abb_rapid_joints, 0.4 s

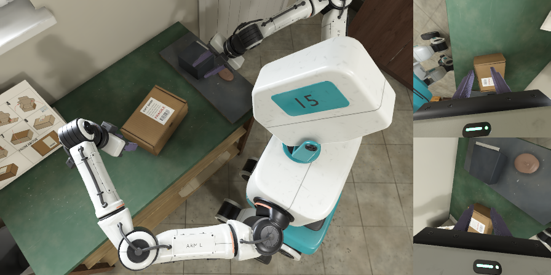R joints 139 56 -123 125 88 -58 -24, 494 -193 192, 57 17 -81, -82 0 -58, 50. L joints 107 40 -88 70 115 -95 -54, 545 200 213, 1 -34 -94, 100 1 1, 50. Torso joints 207. Base. Camera 150 358 1052, 20 -34 -92, -86 -51 1
T_ROB_R: MoveAbsJ [138.8,55.7,-123.3,125.1,87.9,-58.4,-23.6], vmax, fine, tool0;
T_ROB_R: g_MoveTo 50.0;
T_ROB_L: MoveAbsJ [107.1,39.6,-87.7,70.1,115.0,-95.3,-54.5], vmax, fine, tool0;
T_ROB_L: g_MoveTo 50.0;
Set_torso [207.0];
Set_base [0.0,0.0,0.0];

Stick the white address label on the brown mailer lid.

T_ROB_R: MoveAbsJ [138.8,55.6,-123.3,125.1,87.9,-58.4,-23.5], vmax, fine, tool0;
T_ROB_L: MoveAbsJ [108.1,41.7,-87.3,68.5,115.0,-98.3,-57.2], vmax, fine, tool0;
